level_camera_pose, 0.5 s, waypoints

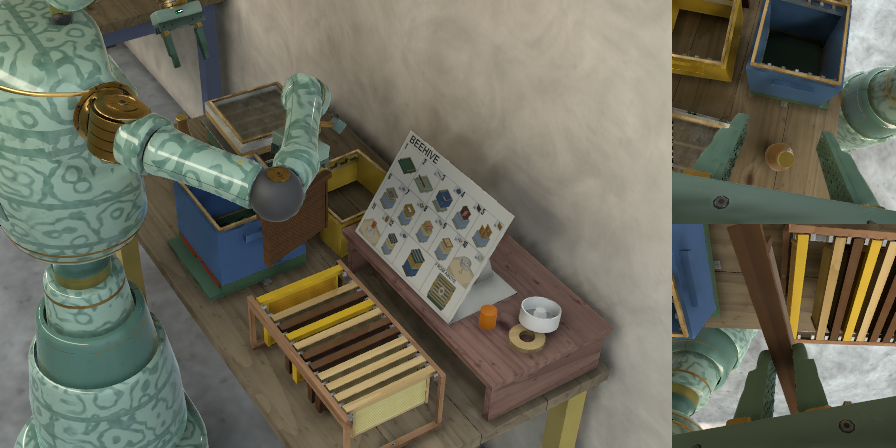R -80 1299 1673, -11 99 -13, 74 0 -67, 17. L -334 1279 2150, 29 82 -49, -86 0 -51, 62. Base. Camera 1664, 0 64 77, 100 0 0
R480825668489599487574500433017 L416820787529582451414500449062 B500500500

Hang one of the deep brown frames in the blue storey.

R468825699497599484599500486000
